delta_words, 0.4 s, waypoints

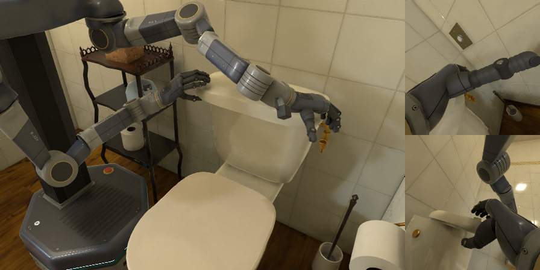R -3 424 879, 95 24 20, 27 -96 -12, 73, tips 15 3 124, 21 91 125, 4 91 125, -13 93 122, -27 91 108. L 308 429 619, 40 92 4, -91 40 -9, 68, tips 122 -1 31, 21 -86 126, 4 -82 126, -12 -81 122, -27 -75 109. Camera 736, 0 58 82, 100 0 0

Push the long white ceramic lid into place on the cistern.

R left 30 down 10 near 60 tipaway 1 tipleft 1 open 1t500499500i500501500m500500500r501498500l499500500 L left 50 near 40 tipaway 1 ccw 14 tipright 2 close 1t500501500m500500500r500500500l501500500
